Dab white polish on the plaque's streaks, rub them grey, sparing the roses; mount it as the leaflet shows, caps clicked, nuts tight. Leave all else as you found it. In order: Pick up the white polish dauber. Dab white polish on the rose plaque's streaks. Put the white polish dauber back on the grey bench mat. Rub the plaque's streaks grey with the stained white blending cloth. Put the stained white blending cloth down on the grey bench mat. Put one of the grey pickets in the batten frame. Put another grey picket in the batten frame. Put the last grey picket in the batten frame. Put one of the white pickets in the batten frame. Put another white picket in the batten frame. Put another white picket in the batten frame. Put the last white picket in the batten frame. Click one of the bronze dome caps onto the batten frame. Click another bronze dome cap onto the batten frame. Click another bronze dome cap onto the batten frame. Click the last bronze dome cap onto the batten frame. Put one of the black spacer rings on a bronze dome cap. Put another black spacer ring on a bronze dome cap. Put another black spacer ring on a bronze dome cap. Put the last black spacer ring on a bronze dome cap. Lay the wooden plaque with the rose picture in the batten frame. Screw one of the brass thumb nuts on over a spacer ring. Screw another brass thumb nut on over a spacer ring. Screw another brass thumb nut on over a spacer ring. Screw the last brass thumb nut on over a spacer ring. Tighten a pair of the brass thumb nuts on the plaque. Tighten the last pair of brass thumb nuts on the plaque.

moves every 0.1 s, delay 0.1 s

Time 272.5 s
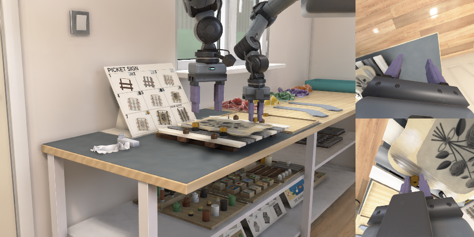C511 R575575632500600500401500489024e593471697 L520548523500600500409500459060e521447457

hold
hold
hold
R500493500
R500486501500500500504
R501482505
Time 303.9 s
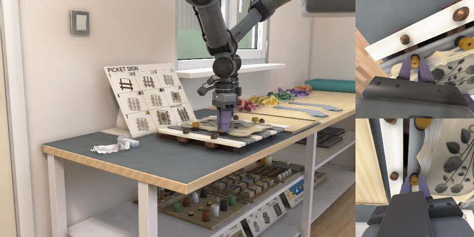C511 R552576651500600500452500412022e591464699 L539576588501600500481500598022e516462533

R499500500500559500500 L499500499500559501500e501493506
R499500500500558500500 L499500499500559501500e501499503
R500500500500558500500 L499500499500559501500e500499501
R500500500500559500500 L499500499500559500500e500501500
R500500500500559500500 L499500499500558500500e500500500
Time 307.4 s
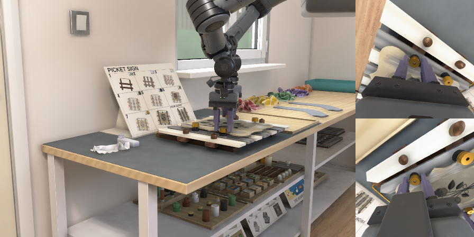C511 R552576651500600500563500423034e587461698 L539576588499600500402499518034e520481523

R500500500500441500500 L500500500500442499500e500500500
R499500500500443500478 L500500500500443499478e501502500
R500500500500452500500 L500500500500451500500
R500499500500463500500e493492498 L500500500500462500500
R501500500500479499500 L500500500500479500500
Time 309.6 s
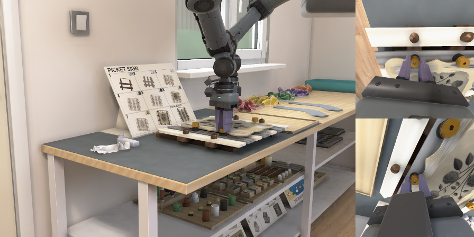C511 R552576651500600500489500401022e590463699 L539576588500600500445500584023e516466531

R500500500500557500500 L500499500500557500500e500488508
R500500500500557500500 L500499499500557500500e500499501
R500500500500557500500 L500499499500557500500e500501500
R500500500500558500500 L500499499500557500500e500498502
R500500500500558500500 L500499499500557500500e500498501
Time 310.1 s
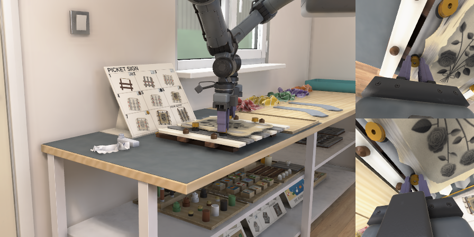C511 R552576651500600500407500464022e593466699 L539576588500600500549500587022e516461535

R500500500500557500500 L500499499500557501500e500502498
R500500500500557500500 L500499499500557501500e500501499
R500500500500555500500 L500499499499555500500e500497502
R500499500500544500500 L500499499499545500500e500497502
R500499500500532500500 L499499499500533500500e500501500
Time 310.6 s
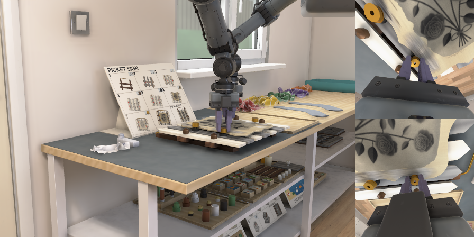C511 R552576651500600500424500565022e596469699 L539576589500600500600500499022e516460535

R499499500500522500500 L499499499500521500500
R499499500500514500500 L499499499500513500500
R499500500500494500500 L500500500500495500500
hold
R500500500
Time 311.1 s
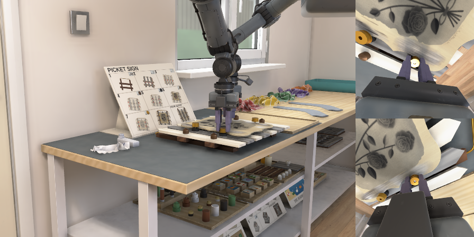C511 R552576651500600500446500584023e596470698 L539576588500600501595500469023e516460535

L500500500500498500500
hold
L500500500500504500500
L500500500500515500500e500500500
L500500500500523500500e500501499
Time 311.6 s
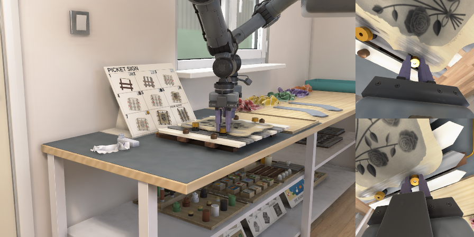C511 R552576651500600500444500583022e596470698 L539576588500600501595500470022e516460535

L500500500500525500500
L500500500500519500500
L500500500500509500500
L500500500500503500500
hold
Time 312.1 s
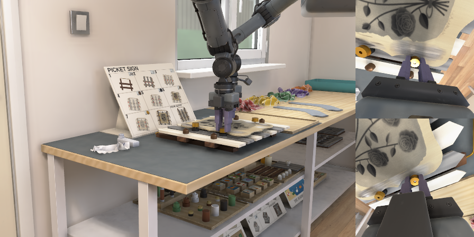C511 R552576651500600500443500582022e596470698 L539576588500600500581500441024e516459535

hold
R500500500500511500500
R500500500500523500500
R500500500500528500500
R500500500500491500500 L500500500500500500500
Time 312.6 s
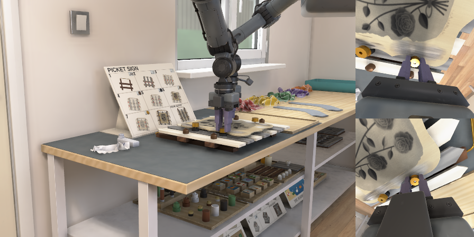C511 R552576651500600500457500590024e597471698 L539576588500600500580500441024e516459535

hold
R500500500500492500500
hold
hold
R500500500500511500500
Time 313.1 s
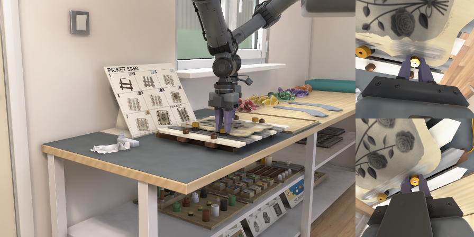C511 R552576651500600500449500586023e597471698 L539576588500600500580500441024e516459535

R500500500500522500500
R500500500500525500500
R500500500500523500500
R500500500500514500500
hold
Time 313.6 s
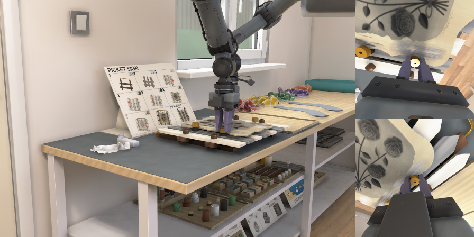C511 R552576651500600500480500598024e598472698 L539576588500600500581500441024e516459535

R500500500500501500500
hold
R500500500500500500510 L500500500500500500510
hold
hold
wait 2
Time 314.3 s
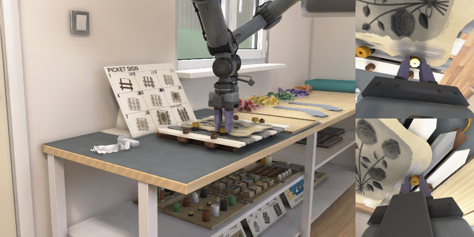C511 R552576651500600500484500599025e598472698 L539576588500600500581500441033e516459535

hold
hold
hold
R501493500 L500492500
R501485500500499500500e499491503 L500485500500499500500
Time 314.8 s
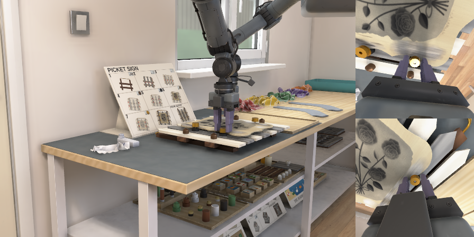C511 R552575651500600500484500599034e598472698 L539576588500600500581500441034e516459535

R501481499500491500500 L498482502500492500500
R503482497500481500500 L496482502500481500500
R505486495500467500500 L495485504500468500500
R507491494500455500500 L494491505499456500500
R507494494500449500500 L493495506499450499500
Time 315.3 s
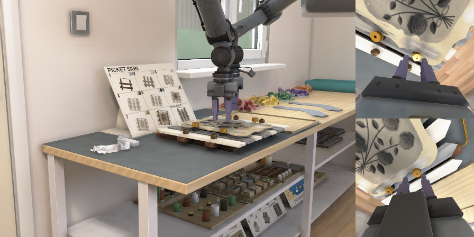C511 R554567650500600500447500585034e598468700 L537567590500600501597500474034e514456532

R507496494500448499500e497495501 L493496506500448500500
R507497493500447499500e496494501 L492496506500447500500
R507497493500446500500e497495501 L492497507500446500500
R508497493500446500500 L492498507500446500500
R509497494500446500500 L492498507500446500500e503510500
